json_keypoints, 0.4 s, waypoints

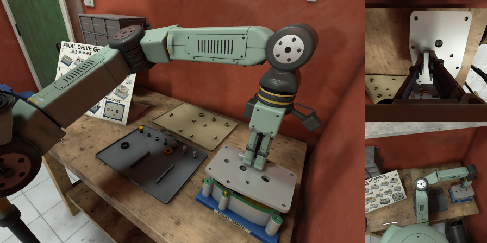R 719 -170 133, 0 -1 -100, -88 -47 1, 12. Base. Camera 410 -372 432, 40 74 -54, 89 -46 4
{"arm": {"points": [719.7, -169.1, 252.6, 733.3, -162.8, 132.5, 705.3, -177.6, 132.7]}, "base": [0.0, 0.0, 0.000]}

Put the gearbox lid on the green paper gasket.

{"arm": {"points": [720.2, -169.7, 251.5, 728.3, -165.7, 131.4, 710.5, -174.9, 131.6]}, "base": [-0.5, 0.2, 0.000]}
